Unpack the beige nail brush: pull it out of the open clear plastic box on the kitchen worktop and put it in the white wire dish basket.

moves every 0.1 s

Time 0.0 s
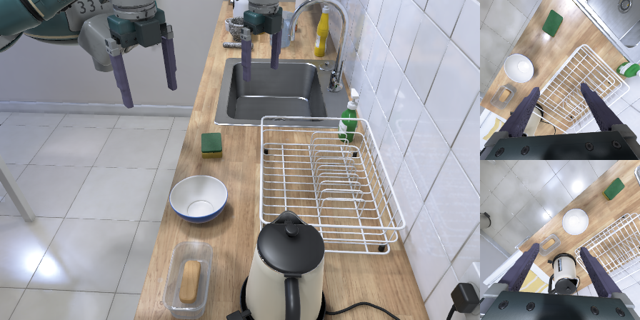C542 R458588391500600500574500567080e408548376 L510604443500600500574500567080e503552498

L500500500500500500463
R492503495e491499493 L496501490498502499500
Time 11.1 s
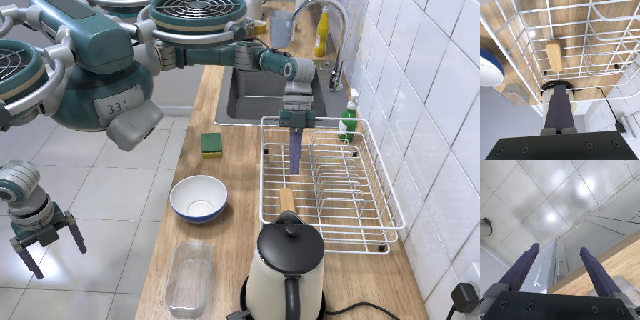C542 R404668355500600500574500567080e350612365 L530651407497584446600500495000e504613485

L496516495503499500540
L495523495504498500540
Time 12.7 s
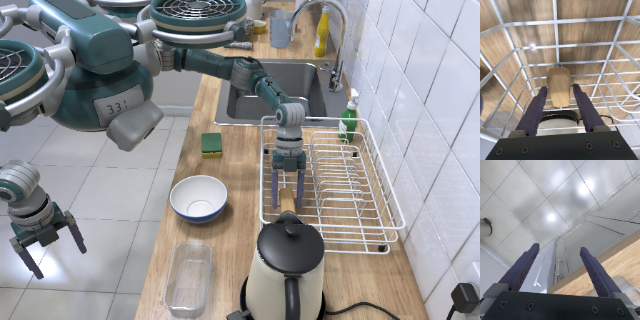C542 R404668355500600500574500567080e350612365 L528679404500591458600500499050e502623478

L500500500500500500460
L500500500500500500460
L500500500500500500460
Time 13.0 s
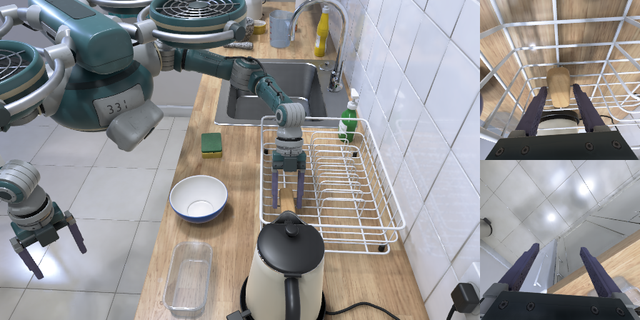C542 R404668355500600500574500567080e350612365 L528679404500591458600500499050e502623479

hold
L500500500500500500460
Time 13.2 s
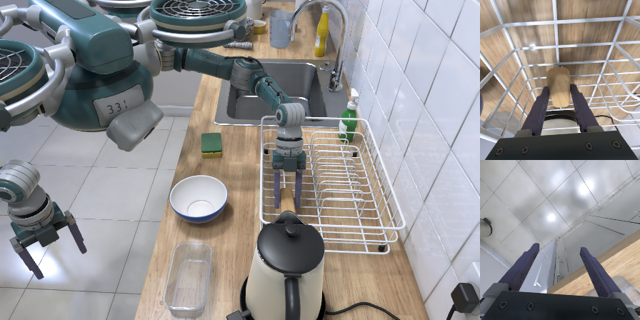C542 R404668355500600500574500567080e350612365 L528679404500591458600500499036e502623479

L500500500500500500464
hold
hold
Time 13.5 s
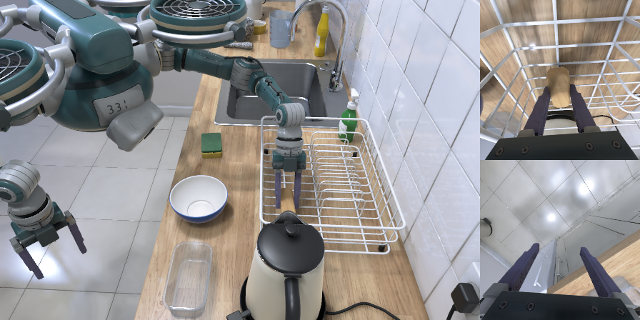C542 R404668355500600500574500567080e350612365 L528679404500591458600500499035e502623479

L500491500
L501483501500501500500
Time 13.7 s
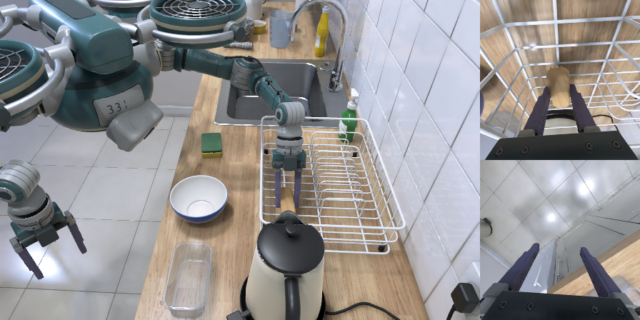C542 R404668355500600500574500567080e350612365 L528677404500591458600500499035e502622479

L505483505500502500500
L507492509500503501500
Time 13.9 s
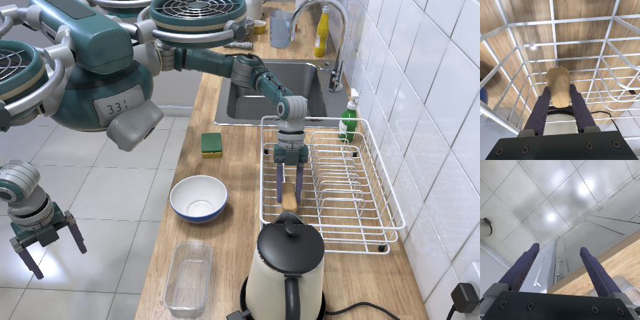C542 R404668355500600500574500567080e350612365 L529674405499591458600500498035e502621479

L506503509500503501500
L504510505500502500500
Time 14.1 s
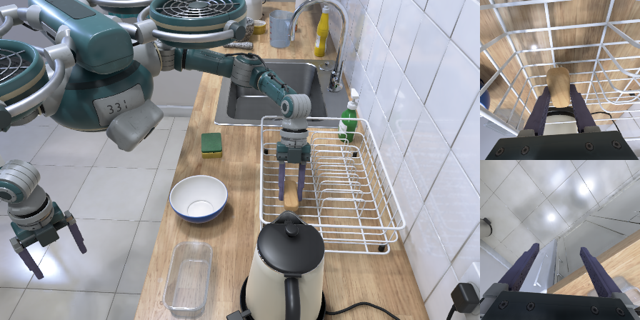C542 R404668355500600500574500567080e350612365 L530675407498591458600500496035e502621480

L501514502
L500512500
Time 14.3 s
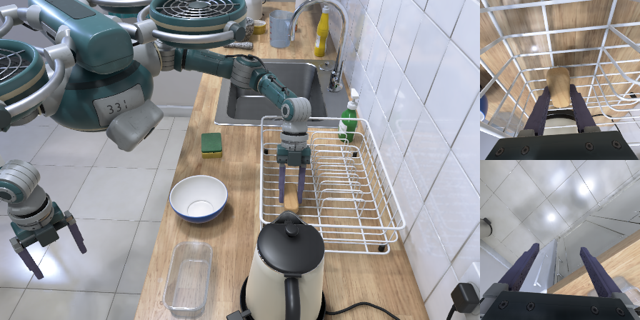C542 R404668355500600500574500567080e350612365 L530677407498591458600500495035e502622480

L500507500
hold
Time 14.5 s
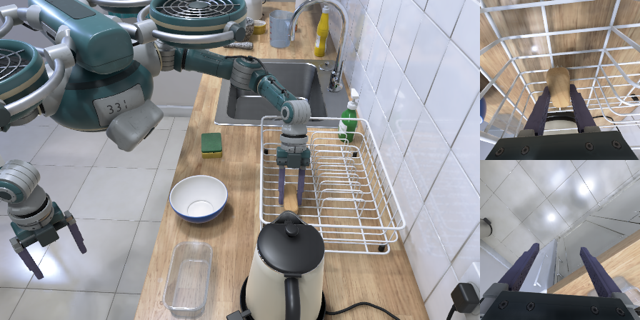C542 R404668355500600500574500567080e350612365 L530679407498591458600500495035e502623480

hold
hold
L500500500500500500515
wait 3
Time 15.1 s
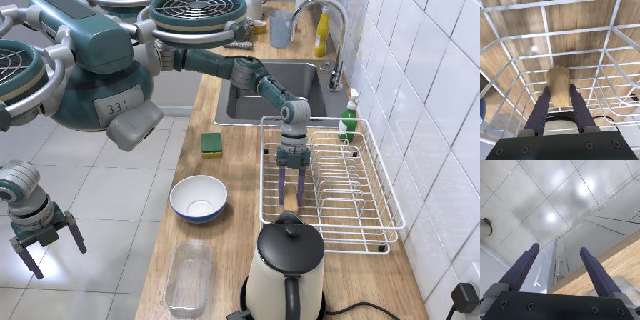C542 R404668355500600500574500567080e350612365 L530679407498591458600500495035e502623480

hold
hold
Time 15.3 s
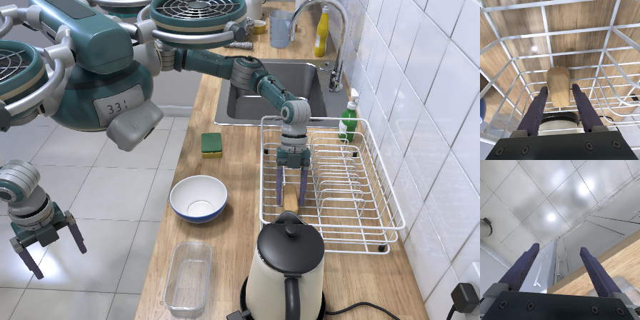C542 R404668355500600500574500567080e350612365 L530679407498591458600500495050e502623480

hold
hold
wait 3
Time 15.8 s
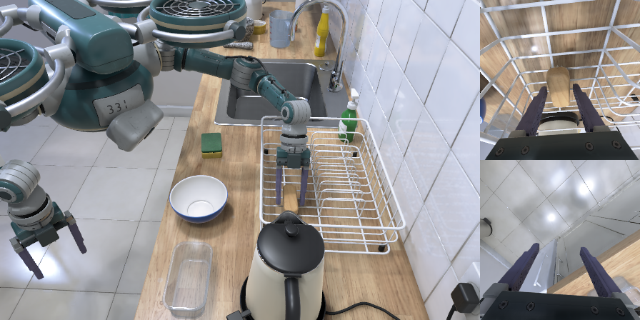C542 R404668355500600500574500567080e350612365 L530679407498591458600500495050e502623480

L500497500e499505499
L500486500e500501499
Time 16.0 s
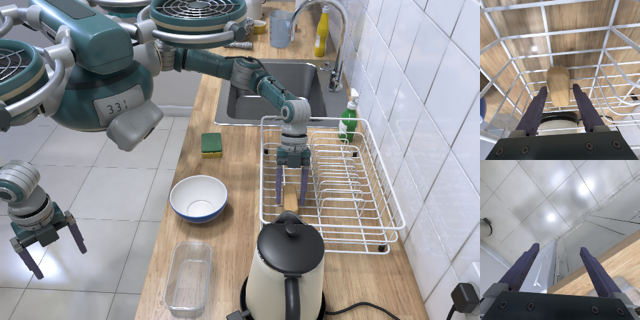C542 R404668355500600500574500567080e350612365 L530678407498591458600500495050e502623479

L500472500e501495499
L500458500e503485499
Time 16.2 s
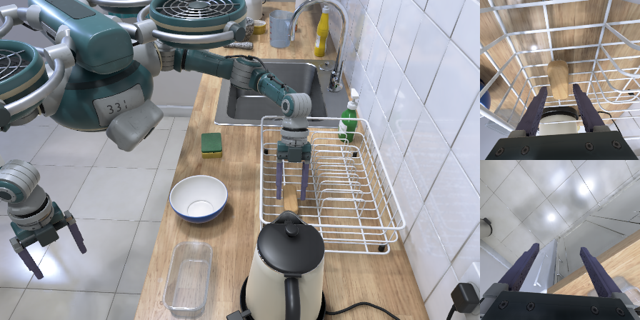C542 R404668355500600500574500567080e350612365 L530672407498591458600500495050e502623479

L500450500e503479498
L500446500
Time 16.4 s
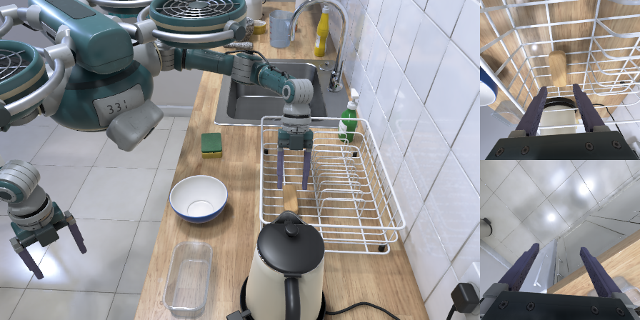C542 R404668355500600500574500567080e350612365 L530664407498591458600500496050e503619479

L500445500
L500447499
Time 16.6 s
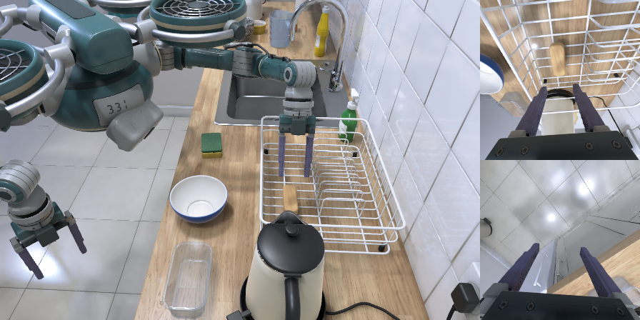C542 R404668355500600500574500567080e350612365 L530651407498591458600500496050e503614478

L500455500
L500471500
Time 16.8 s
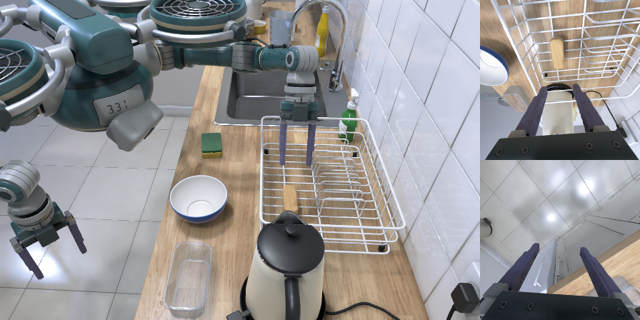C542 R404668355500600500574500567080e350612365 L530643407498591458600500495050e503609476

hold
hold
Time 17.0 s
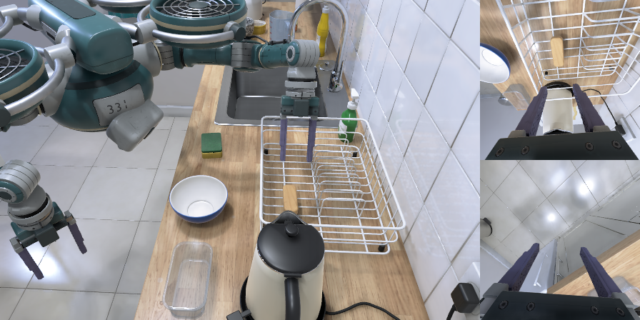C542 R404668355500600500574500567080e350612365 L530641407498591458600500495050e502608475

hold
hold
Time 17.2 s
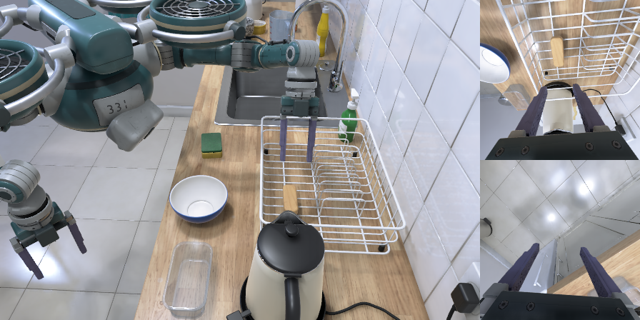C542 R404668355500600500574500567080e350612365 L530641407498591458600500495050e502608475

hold
hold
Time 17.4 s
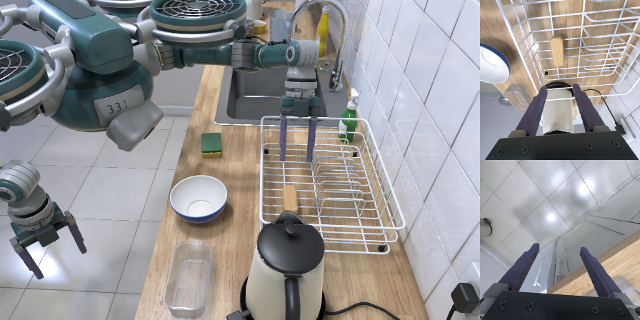C542 R404668355500600500574500567080e350612365 L530641407498591458600500495050e502608475

hold
hold
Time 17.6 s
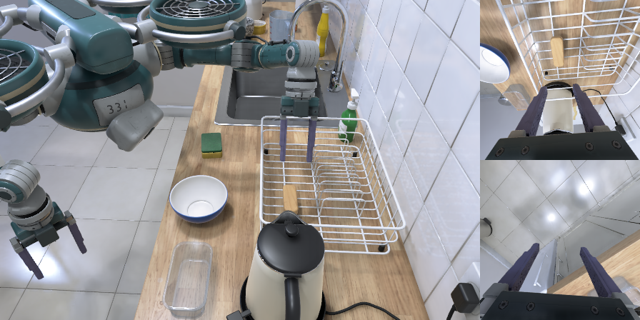C542 R404668355500600500574500567080e350612365 L530641407498591458600500495050e502608475

done
